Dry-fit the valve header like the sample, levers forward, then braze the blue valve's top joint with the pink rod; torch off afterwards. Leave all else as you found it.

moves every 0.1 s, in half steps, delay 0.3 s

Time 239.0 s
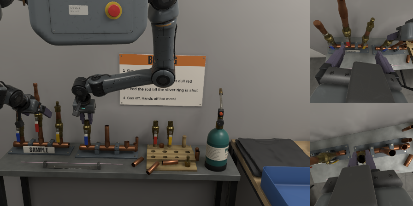C518 R422636583499591541600500501026e510566550 L376617557514562577598500482094e363558428

hold
R502480492
R511460486500500500505
R540454496498500499500
R573458510496500500500
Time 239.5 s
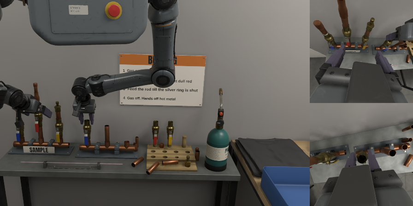C518 R422636582500591541600500501038e510566550 L376617557514562577598500482094e363558428

R593468520496500500500
R600478524496500500500
R601490525494500499500
R601502525494500499500
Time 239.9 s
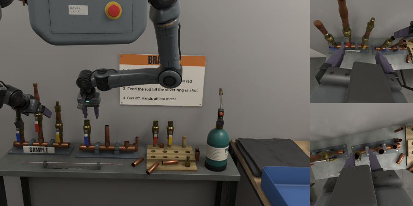C518 R433626583499592539600501501043e524566544 L376617557514562577598500482094e363558428

R600510527496500500500
R599514528496500500500
R599520528496502500500
R600524527496502500500
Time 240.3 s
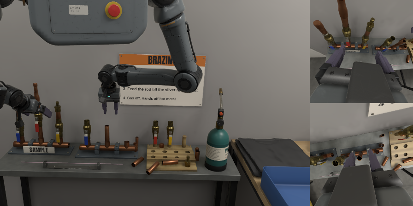C518 R455625588499594534600500501043e537566526 L376617557514562577598500482094e363558428

R602524528496500500500
R602522528496500500500e485504459
R600524527495502497500e487504478
R596522526495502497500e486504489
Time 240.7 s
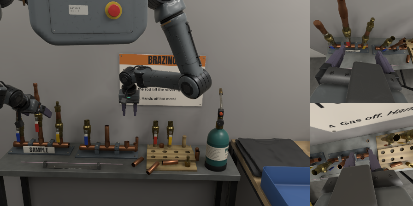C518 R477630594499595530600501501043e536567509 L376617557514562577598500482094e363558428

R575518519496500500500
R553512513
R527506509
R510502503
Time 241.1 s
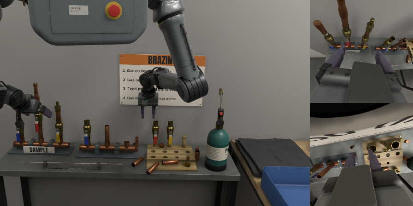C518 R499635599500596527600500501043e533568505 L376617557514562577598500482094e363558428

hold
hold
R499516502
R500532504
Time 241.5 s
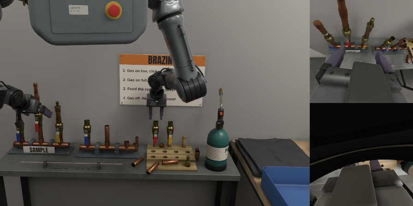C518 R504636601500597526600500501043e533568506 L376617557514562577598500482094e363558428

R501536505
R501534505
R499520502
R499506502
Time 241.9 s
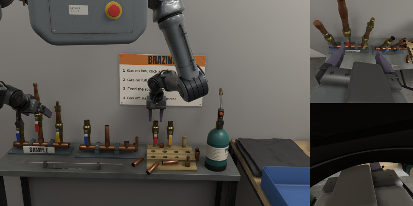C518 R504641601500597526600500501043e536567508 L376617557514562577598500482094e363558428

R500500500
R500500500500500500460
R500500500500500500460
R500500500500500500460
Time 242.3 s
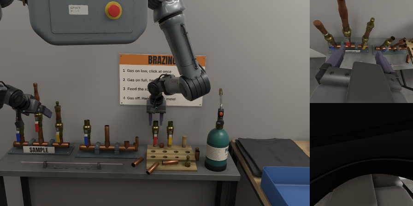C518 R504644602500596526600500501043e536567509 L376617557514562577598500482094e363558428

hold
R500498500500500500464
R500500500
hold
hold
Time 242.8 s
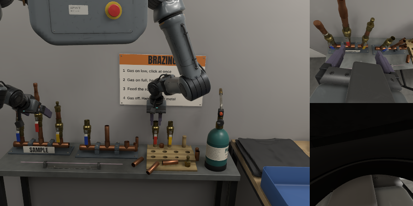C518 R504644602500596526600500501026e536567509 L376617557514562577598500482094e363558428

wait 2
R500478500
R494456499
R476444493
R452444483
R427450473
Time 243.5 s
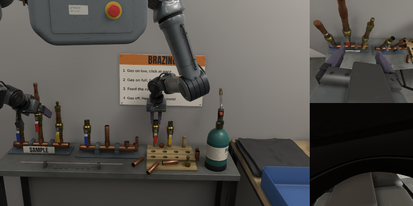C518 R504639601500597526600500501026e535567507 L376617557514562577598500482094e363558428

R410456468
R404462466
R404464466
R404464466
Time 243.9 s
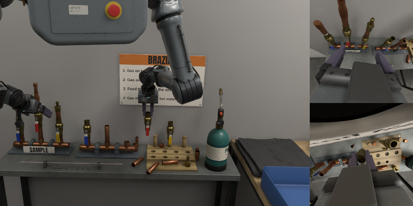C518 R489628596500597526600500501026e529569504 L376617557514562577598500482094e363558428

R402464465
R402466465
R406468466
R425472474
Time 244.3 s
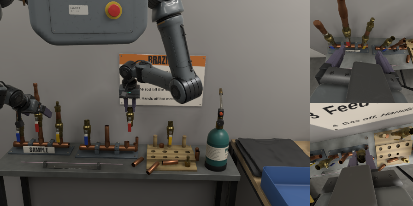C518 R467620588500596526600499501026e529570510 L376617557514562577598500482094e363558428

R448480481e470508519
R474490489
R492496498
hold
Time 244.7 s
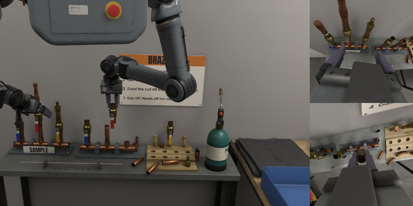C518 R450615582500596526600500501026e523571518 L376617557514562577598500482094e363558428

hold
R488510500
R479518499499500502500
R481520500
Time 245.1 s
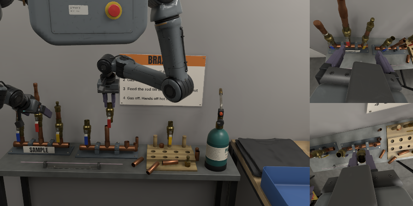C518 R449614582500597526600500501026e522571518 L376617557514562577598500482094e363558428

R488520500
R496518500
R500518500
R500518500
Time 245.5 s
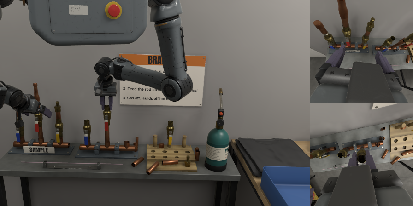C518 R446619582499597526600500501026e522571522 L376617557514562577598500482094e363558428

R500520500
R503520499498500499500
R504518498
hold
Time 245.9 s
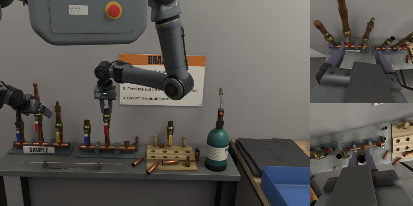C518 R446623582499597526600501501026e524571524 L376617557514562577598500482094e363558428

R503514495
hold
hold
R501508498
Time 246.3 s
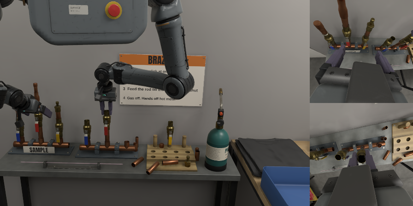C518 R446624582499597526600500501026e524571524 L376617557514562577598500482094e363558428

R500504500500500500512
hold
hold
hold
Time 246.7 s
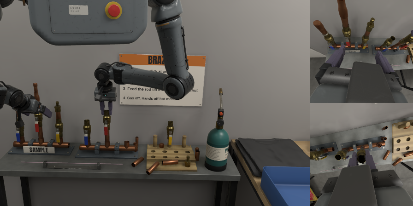C518 R446624582500597526600500501026e524571525 L376617557514562577598500482094e363558428

hold
hold
hold
hold
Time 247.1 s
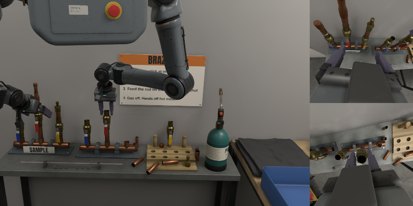C518 R446625582500597526600500501038e524571525 L376617557514562577598500482094e363558428

R501478494
R508460486497502501500
R535466472489512503500
R566486460484520504500
R578518458479524504500
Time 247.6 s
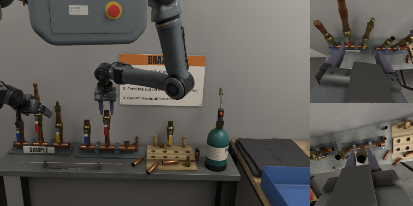C518 R446621581499597526600501501038e523571521 L376617557514562577598500482094e363558428

R576544461479528504500
R570560464479528504500
R570570464478528506500
R564576466478528506500
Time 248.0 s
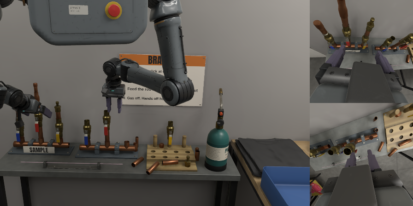C518 R460621573499599512599503485038e519570497 L376617557514562577598500482094e363558428

R559580467479524504500
R551584472482522503500
R542590476485520503500
R532594482490514501500e505508524
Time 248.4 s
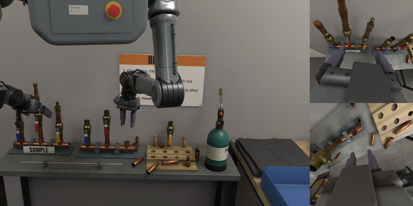C518 R475637565495600496593503464038e507568484 L376617557514562577598500482094e363558428

R523594485495510501500
R516576493497506501500
R505554496
R500528500500500500500
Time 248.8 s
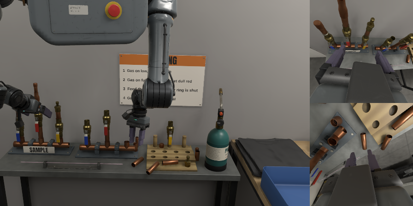C518 R483658560492599486588500452038e505569488 L376617557514562577598500482094e363558428

hold
hold
hold
R501516498500502500500
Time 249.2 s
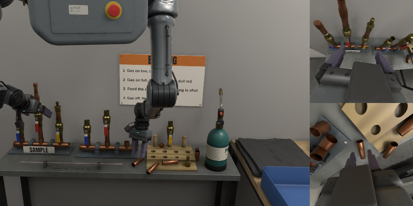C518 R484668559491598485587500450038e507570491 L376617557514562577598500482094e363558428

R501532498
R499538497500502500500
R499534497
R498520499
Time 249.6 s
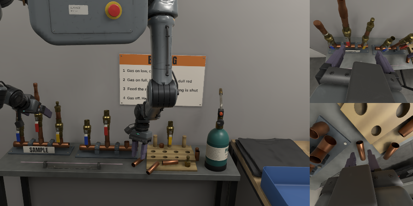C518 R485671559491598485586500449038e508570493 L376617557514562577598500482094e363558428

hold
hold
R500500500500500500462
hold
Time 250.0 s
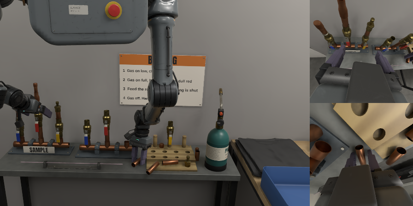C518 R484676558491598485586500449038e508571495 L376617557514562577598500482094e363558428

hold
hold
hold
hold
hold
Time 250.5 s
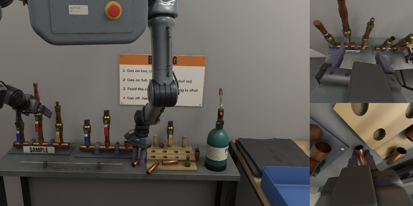C518 R484676558491598485586500449021e508571495 L376617557514562577598500482094e363558428

hold
R497478501503498499500
R490456501508496498500
R477450503517492498500
R464450506527488497500
R456450507532488498500
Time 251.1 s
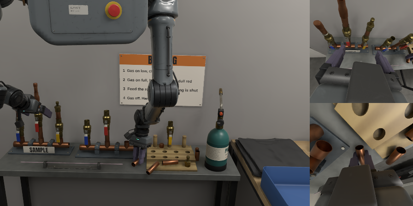C518 R484673559492599487586501450021e509570492 L376617557514562577598500482094e363558428

R455454506533486499500
R455456506533486499500
R455456506534486497500e575490542
R454456503533486496500e560494556
